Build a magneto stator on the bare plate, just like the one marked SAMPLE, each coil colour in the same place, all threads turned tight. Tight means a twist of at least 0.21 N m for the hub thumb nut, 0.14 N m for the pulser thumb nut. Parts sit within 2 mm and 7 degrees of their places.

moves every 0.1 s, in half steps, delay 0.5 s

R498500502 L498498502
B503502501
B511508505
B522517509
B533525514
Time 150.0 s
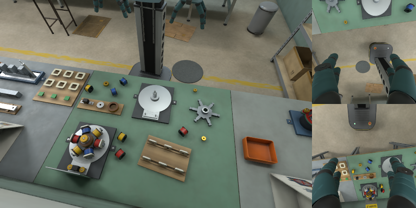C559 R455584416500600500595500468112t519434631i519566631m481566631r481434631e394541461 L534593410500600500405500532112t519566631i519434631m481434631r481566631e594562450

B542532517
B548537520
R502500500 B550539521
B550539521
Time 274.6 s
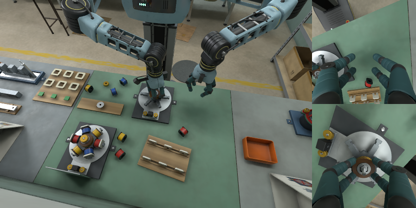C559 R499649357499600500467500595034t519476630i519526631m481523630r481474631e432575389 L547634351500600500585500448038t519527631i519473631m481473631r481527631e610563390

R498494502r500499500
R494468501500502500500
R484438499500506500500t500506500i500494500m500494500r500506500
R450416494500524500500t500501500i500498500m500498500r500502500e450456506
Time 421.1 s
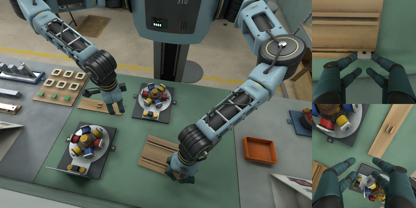C559 R460634330500600501474499597036t519474631i519527631m481526631r481474631e405557377 L520652268492597476594500467026t519522630i519479631m481492627r481509627e580570328

L500462637500418500500i500534482e510448508
L501468645502414500500e502452508
L500474649502412500500e491460506
L500478651502410502500e482470504
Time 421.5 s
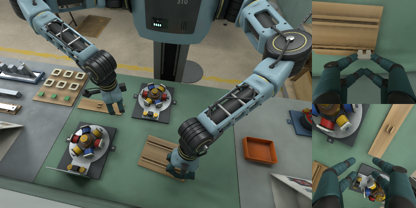C559 R461634330500600501474499597036t519474631i519527631m481526631r481474631e405557377 L520645274494597475598500478025t519521630i519479631m481495627r481505627e584564329

L499484653500410500500e474476501
L499486653500410500500e469480500
L499490655500410500500e457490499
L497496656502410500500e453496498
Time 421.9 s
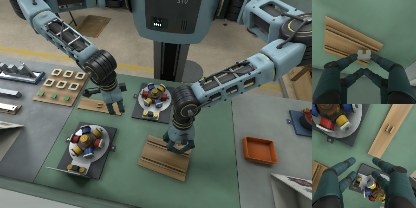C559 R461634330500600501474499597036t519474631i519527631m481526631r481474631e405557377 L520639292504597474599501517025t519521630i519479631m481495627r481505627e586557330

L497502654502414500500e449498498
L497510644502420500500
L496520621502432500500
L497530584502452500500
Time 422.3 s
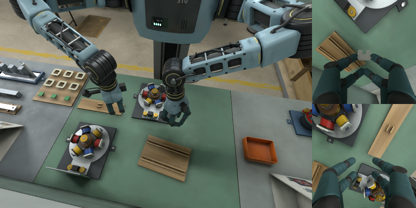C559 R461634330500600501474499597036t519474631i519527631m481526631r481474631e405557377 L520636317514597479578502562025t519521630i519479631m481495627r481505627e582552330

L500530551502472500500
L501522524
hold
L501502504500498500500
